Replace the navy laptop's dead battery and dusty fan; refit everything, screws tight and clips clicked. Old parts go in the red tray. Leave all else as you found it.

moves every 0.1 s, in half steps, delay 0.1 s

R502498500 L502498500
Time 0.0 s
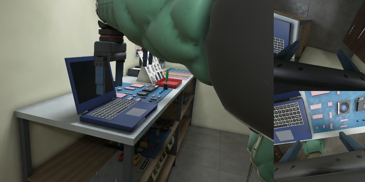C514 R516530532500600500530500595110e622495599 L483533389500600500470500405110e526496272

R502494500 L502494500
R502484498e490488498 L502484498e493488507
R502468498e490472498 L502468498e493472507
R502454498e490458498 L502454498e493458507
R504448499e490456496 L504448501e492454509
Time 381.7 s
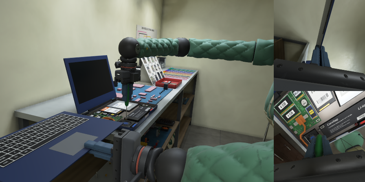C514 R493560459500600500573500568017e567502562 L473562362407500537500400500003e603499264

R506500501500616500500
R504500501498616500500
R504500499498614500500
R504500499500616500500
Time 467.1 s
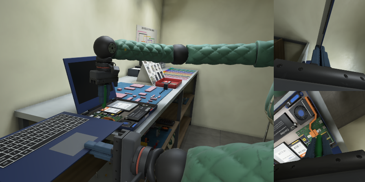C514 R470561450500600500432500427017e560512539 L473562362407500537500400500003e602499264

R504496501500490500500
hold
hold
hold
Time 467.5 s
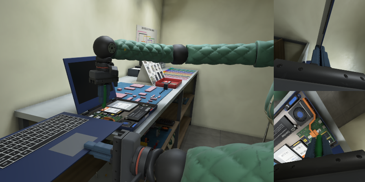C514 R470561450501600500430501428017e560512539 L473563362407500537500400500003e602499264

L504494501
R504492501
R502476502
R505458507
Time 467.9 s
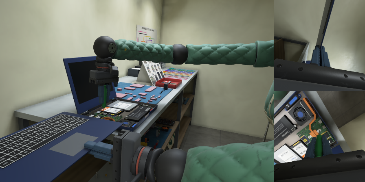C514 R470561450501600500430500428017e560512539 L473562362407500537500400500003e602499264

R512442522500494502500
R527446545500486500500
R543464579498474500500
R555482605498466500500
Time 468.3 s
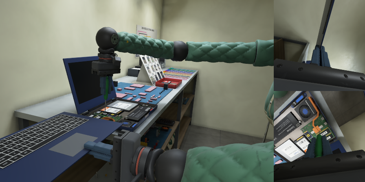C514 R472551454500600500433500425017e561507545 L473563362407500537500400500003e602499264

R561494618500464500500
R561496618500464498500
R561496614500462498500
R561496614500462498500
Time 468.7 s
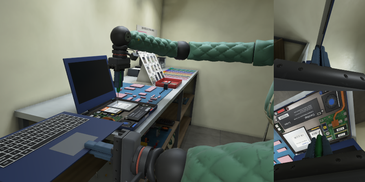C514 R484549476499600500454499411017e571507568 L473562362407500537500400500003e603499264

R563496617500462498500
R563496619500462498500
R562496620500462500500
R561498616500464500500
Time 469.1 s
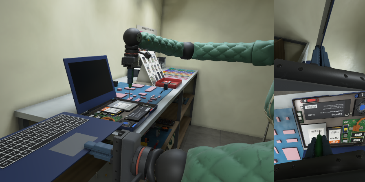C514 R496549500500600500480500402017e585508590 L473562362407500537500400500003e602499264

R563498619500464498500
R563498617500464498500
R561496616500462500500
R563496619500462500500
